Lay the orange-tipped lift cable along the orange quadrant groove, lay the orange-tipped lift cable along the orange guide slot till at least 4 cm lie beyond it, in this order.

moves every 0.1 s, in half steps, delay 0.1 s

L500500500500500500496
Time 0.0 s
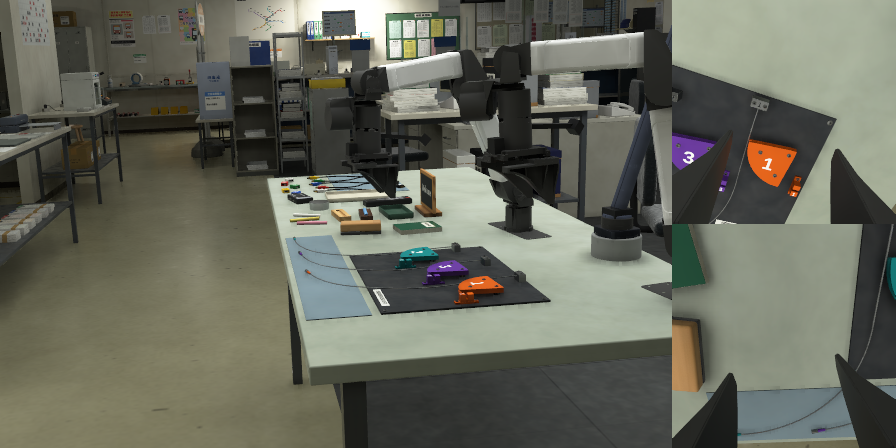C512 R527583694500600499528499404075 L591571607498600502528502404075

L483508499500504503500
L457518499501508506493
L427532497500516510500
L403540498497520513493
L389546497497524516500
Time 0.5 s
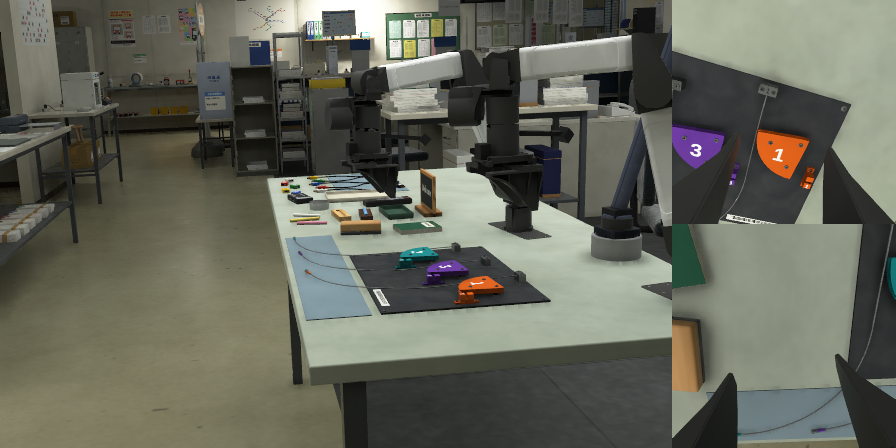C512 R527583694500600499528499404075 L582575607494600502521503402057

L384548496497526516493
L383550494497526516500
L383552494497526516493
L383552494497524516500
L381552493497524516493
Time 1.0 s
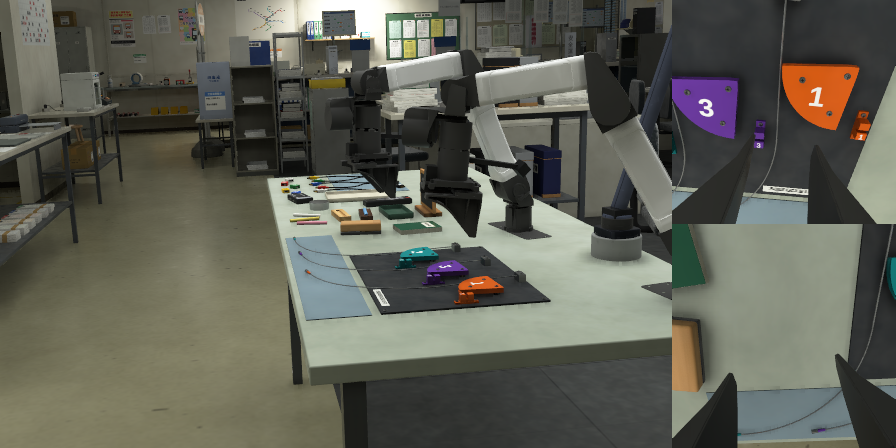C512 R527583694500600499528499404075 L556586606482598503501503400043

L381550493497524516500
L383552494497526516500
L393552495499522514500
L407556496498518509500
L426558496499512504500
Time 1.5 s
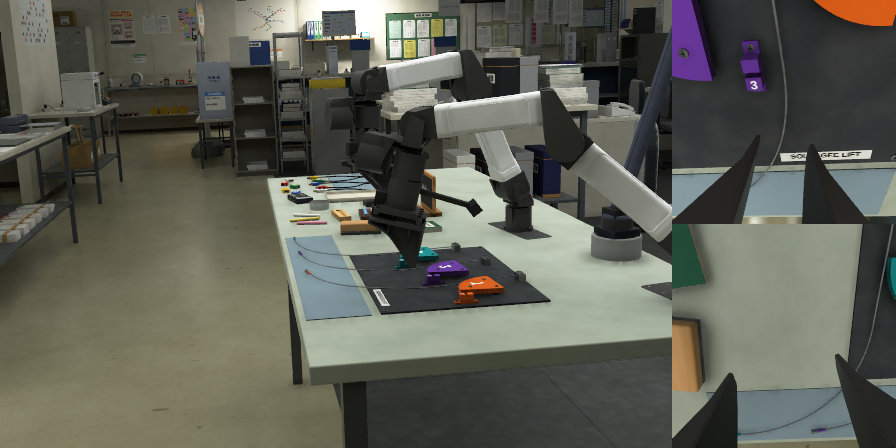C512 R527583694500600499528499404075 L527599605469595506482500402036

L446560497499508502500
L471554497
L491548498500504497500
L498552496
L495550496
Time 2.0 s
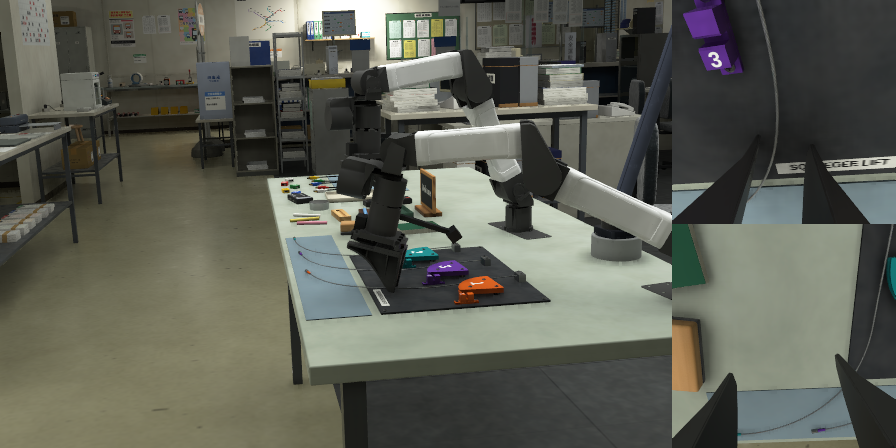C512 R527583694500600499528499404075 L520607605468594508479501402036

L487540500499502502500
hold
hold
L477526502499502507464
hold
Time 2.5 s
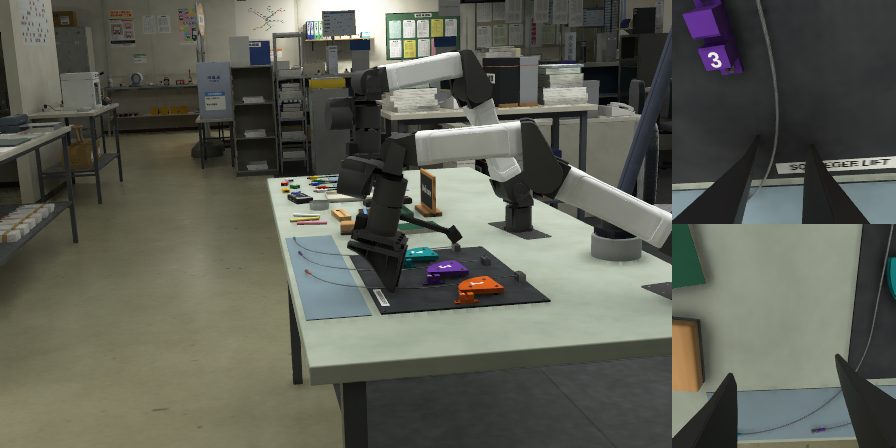C512 R527583694500600499528499404075 L521609604471595507479501402031

L479528501
L482528500499502504500
L483524499499500504500
L484506500499492504500
L489492501501484506500
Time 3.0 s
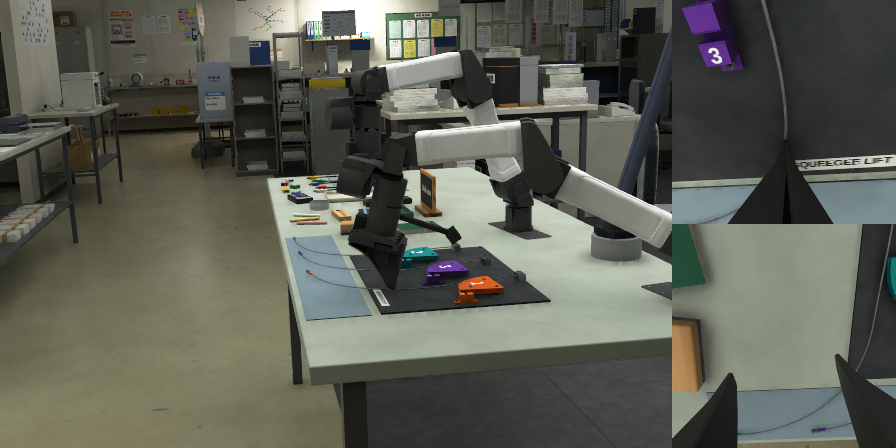C512 R527583694500600499528499404075 L521609605470595507480501402000

L496484502502476507500
L499482502504470508500
L490480500504472508500
L477482499502474507500
L473488498502480504500
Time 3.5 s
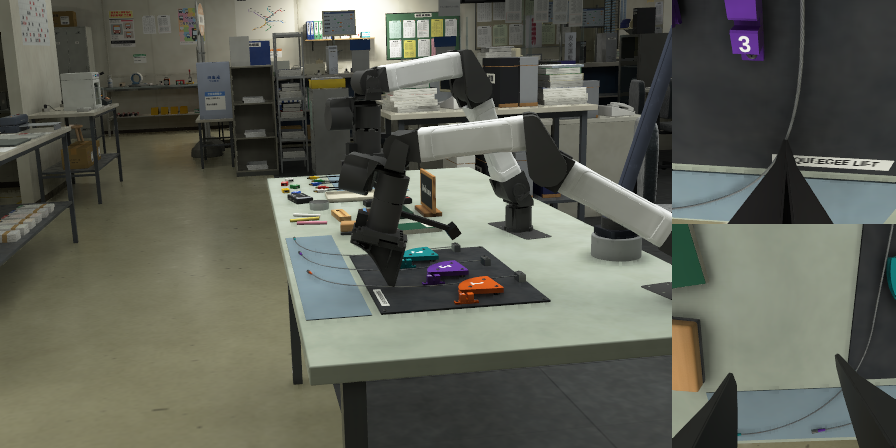C512 R527583694500600499528499404075 L520605605466594503499503400000

L471494497501484506500
L478498498499490504500
hold
hold
hold
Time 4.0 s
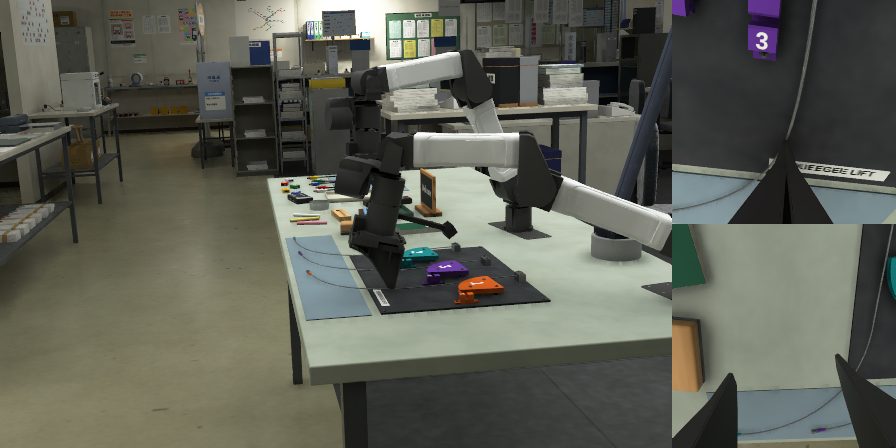C512 R527583694500600499528499404075 L518605605466594501506503400000

L483488502500498510500
L472474508503498518500
L461460512505498525500
L447456514505498532500
L443468510
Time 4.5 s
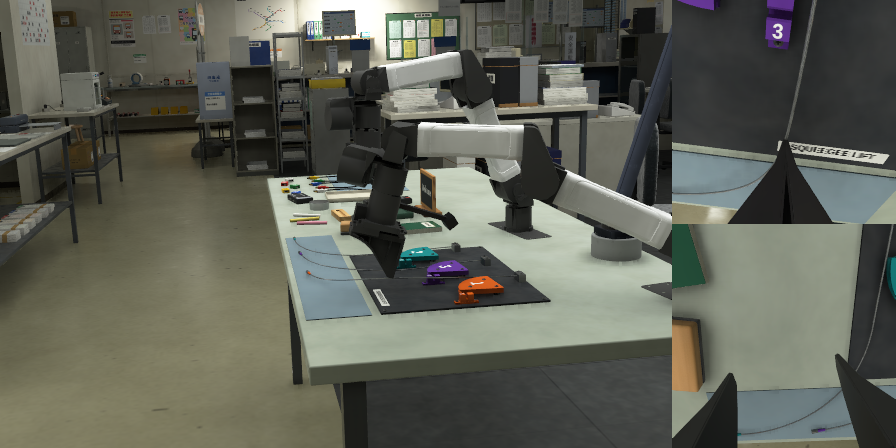C512 R527583694500600499528499404075 L521602606467594502506504400000

L442474507
hold
hold
L456502490500492518500
L463516475500486513500
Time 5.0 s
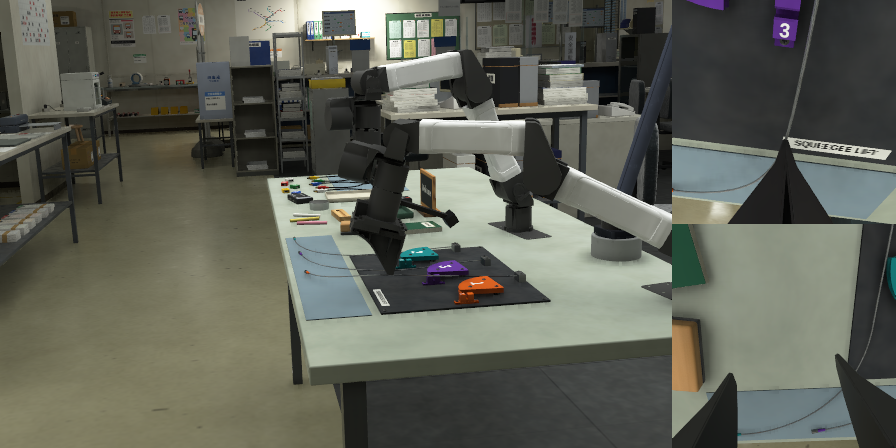C512 R527583694500600499528499404075 L520601606465594502505505400000

L470514452500474510500
L474500434500464510500
L477494430500458510500
L481494432500456510500
L485494433500456510500
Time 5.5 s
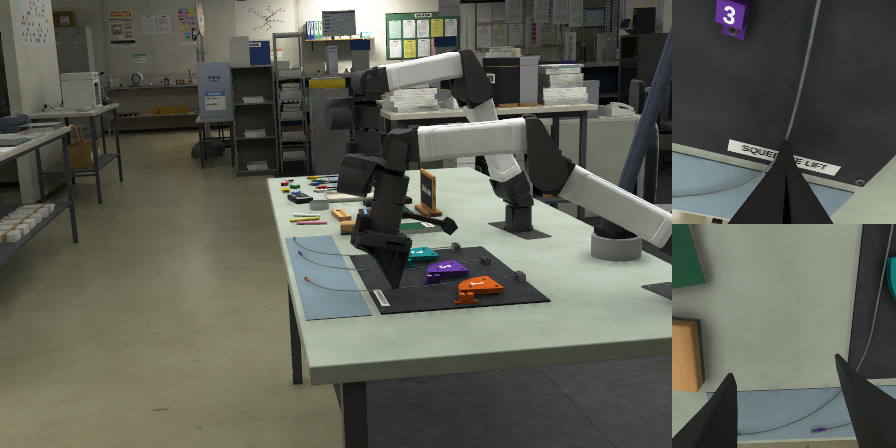C512 R527583694500600499528499404075 L523605593472596494531503405000

L486492435498456509500
L491492436498456509500
L492494437495456509500
L495494439494454511500
L499496442494454511500
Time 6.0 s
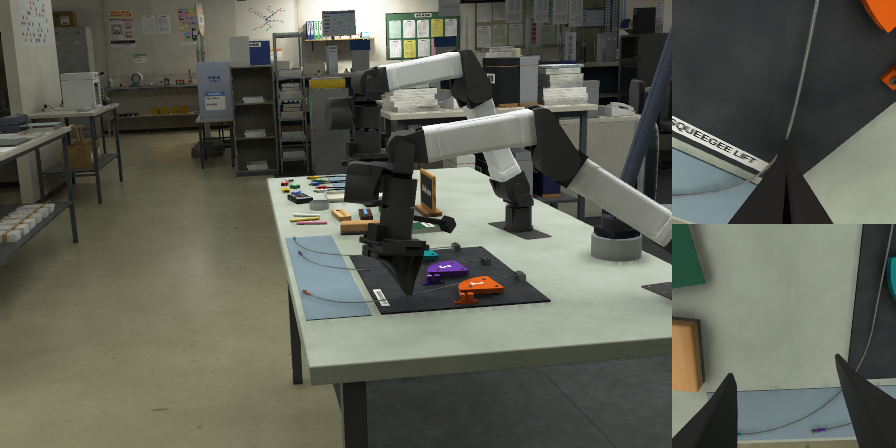C512 R527583694500600499528499404075 L528606583480597488558502418000

L503496443493454512500
L506496445493454512500
L508496447490454512500
L511496449490454512500
L514498452490454512500
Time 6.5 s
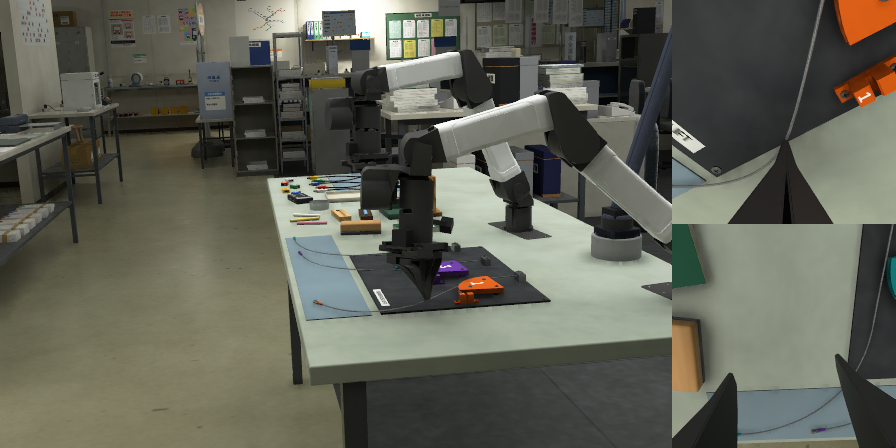C512 R527583694500600499528499404075 L535606574487598483582501442000

L514498455491456511500
L502498463490470510500
hold
hold
hold
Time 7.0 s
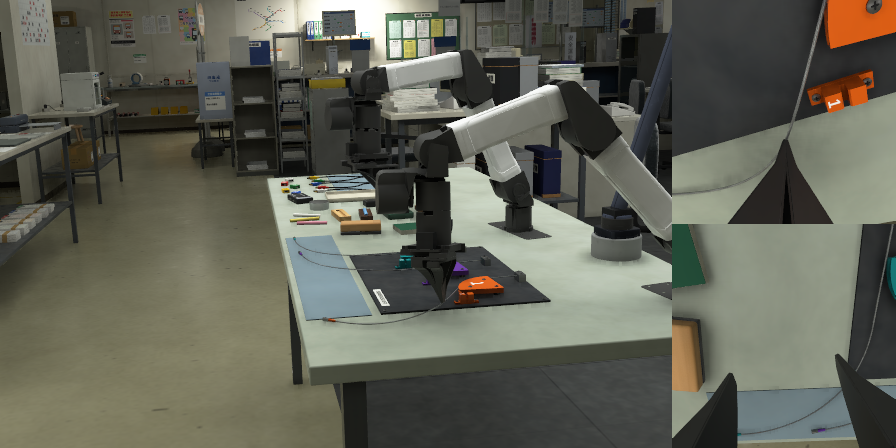C512 R527583694500600499528499404075 L541606571491598481592501462000

hold
hold
L482492475488494511500
L493478471488490511500
L507466467488484508500
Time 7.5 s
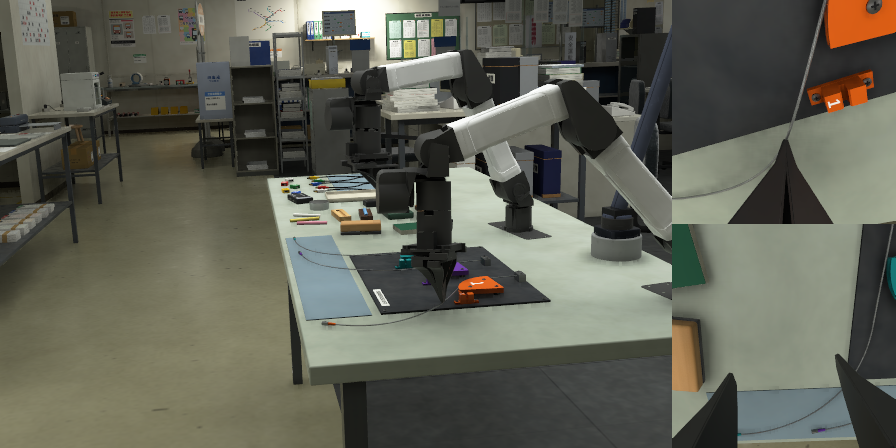C512 R527583694500600499528499404075 L541606571491598481593501462000

L515466466488476508500
L518476466489466507500
L521494465488460505500
L525510463488458505500
L528520463486458504500
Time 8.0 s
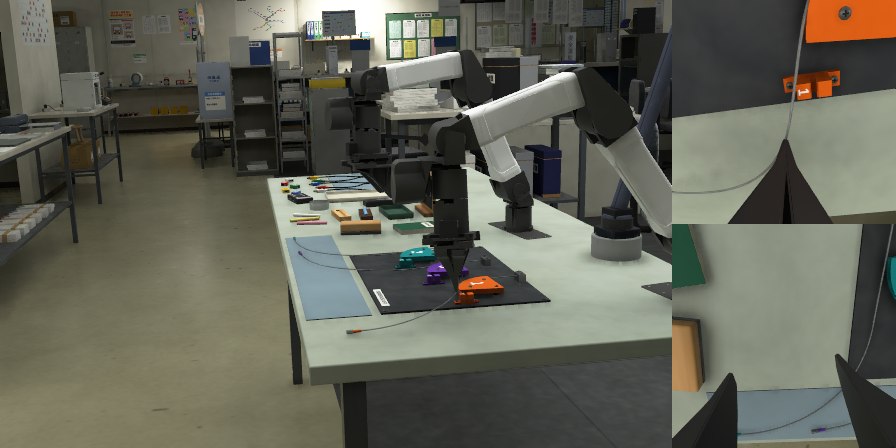C512 R527583694500600499528499404075 L547602569495598481599502483000

L529524464486458504500
L535522470485464503500
L543520476486472501500
L542518477
L533518475484492497500
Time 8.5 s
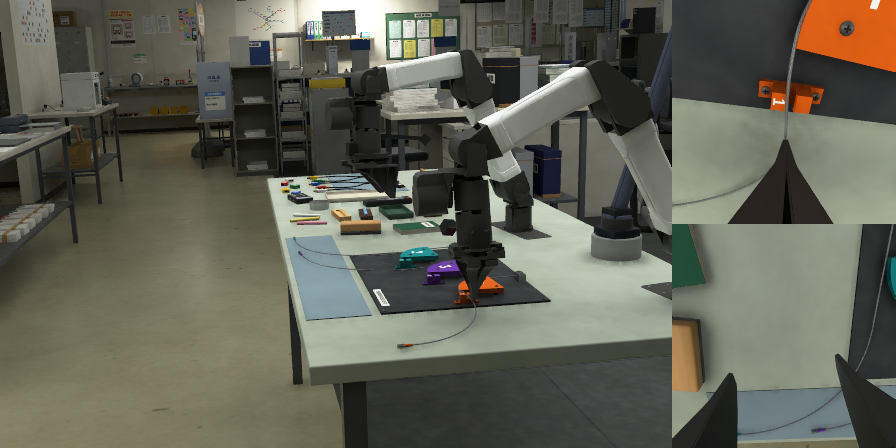C512 R527583694500600499528499404075 L555607569498598481599504510000

L514516473
L501512470
hold
L508506471
hold
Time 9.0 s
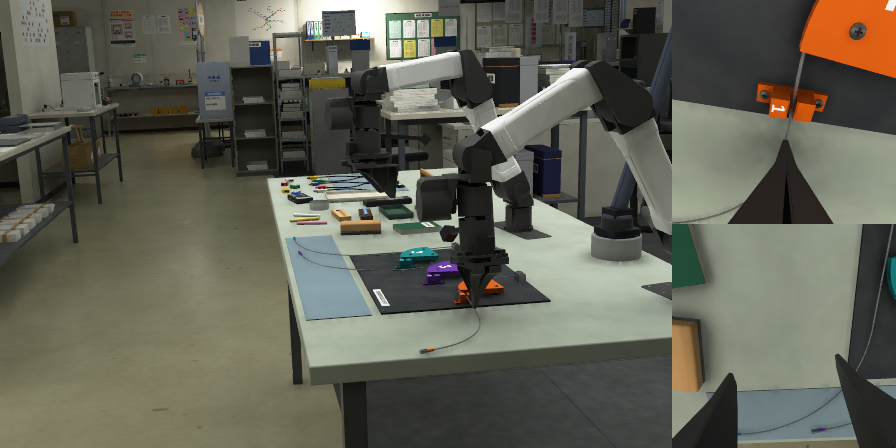C512 R527583694500600499528499404075 L554609569497598480599506511000

hold
hold
hold
hold
hold
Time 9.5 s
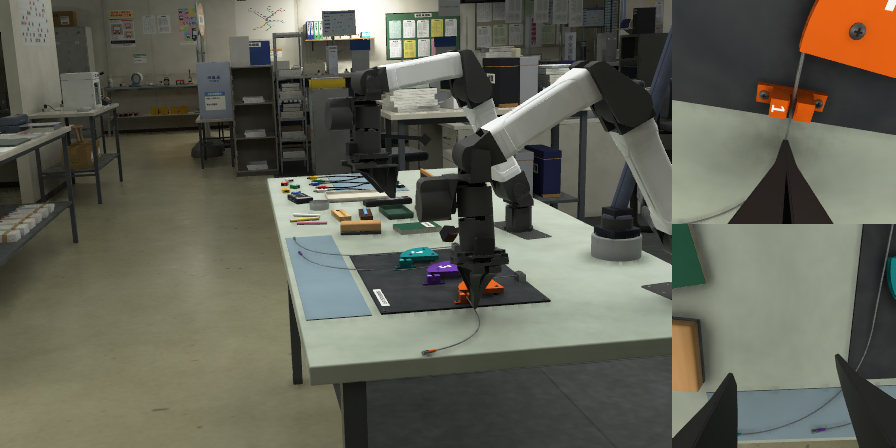C512 R527583694500600499528499404075 L554609569497598480599505511000

hold
L507500482
L502498491487500494518
hold
L503500490
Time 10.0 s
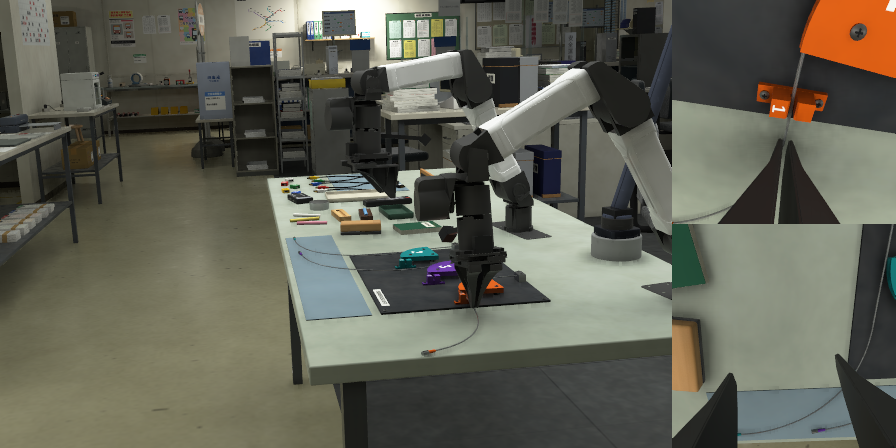C512 R527583694500600499528499404075 L554609569498597477599504511018

hold
L502496494
L504474495
L508446496497498497525
L517422498
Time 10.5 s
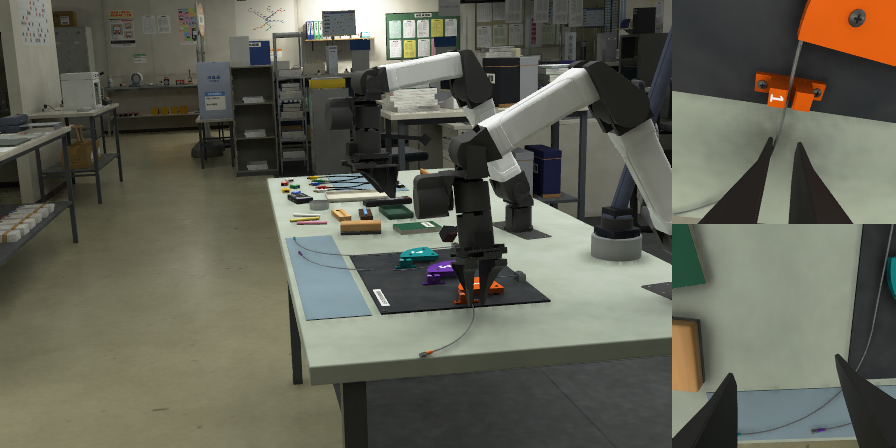C512 R527583694500600499528499404075 L555606568499597475599503511020

L525414498497500500529
L530418498499500502500
L527432499
L518456500
hold
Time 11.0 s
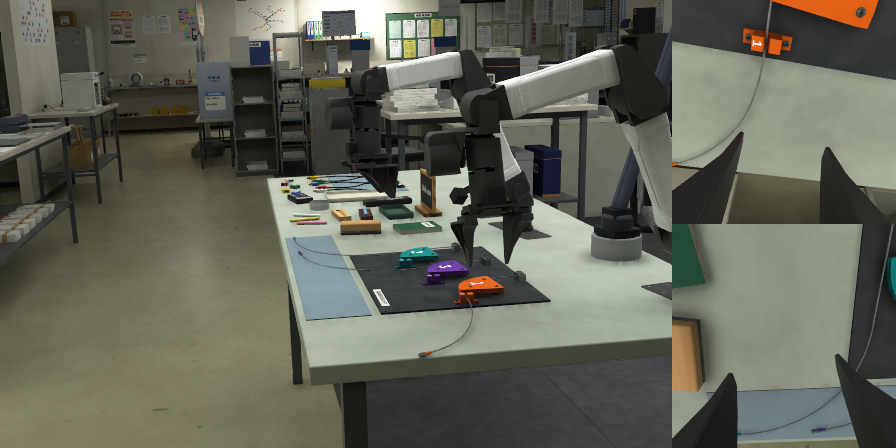C512 R527583694500600499528499404075 L561588568500597475599503511060

hold
hold
L500496500
hold
hold
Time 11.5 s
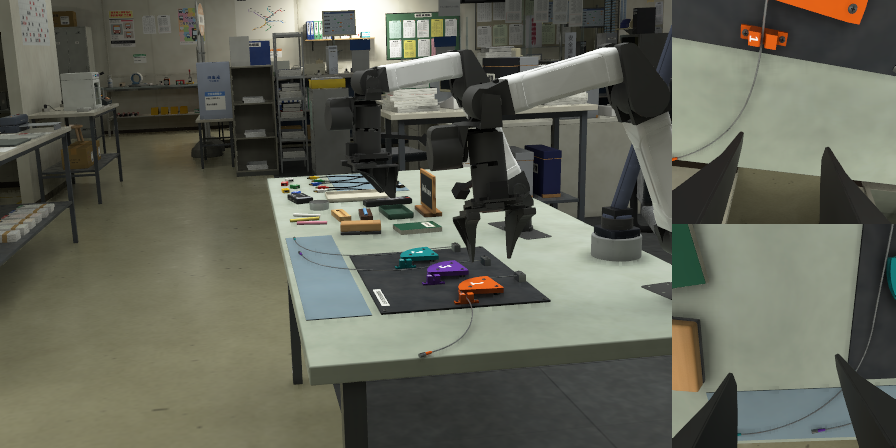C512 R527583694500600499528499404075 L561588568500597475599503511060

hold
hold
hold
hold
hold
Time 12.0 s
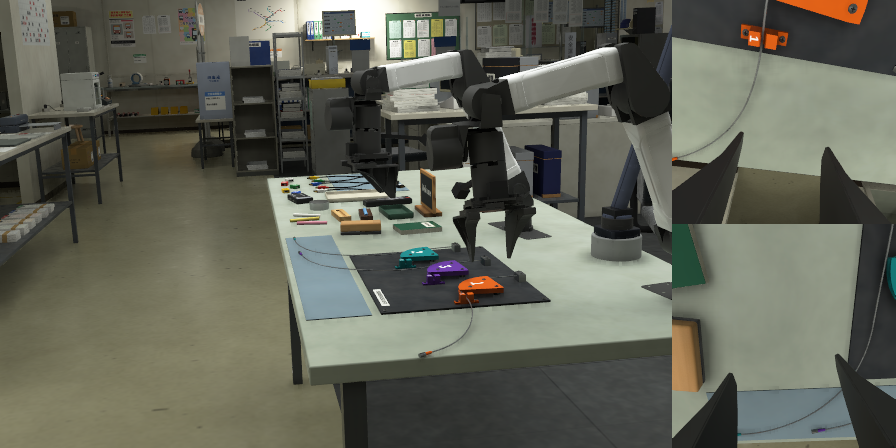C512 R527583694500600499528499404075 L561588568500597475599503511060

done
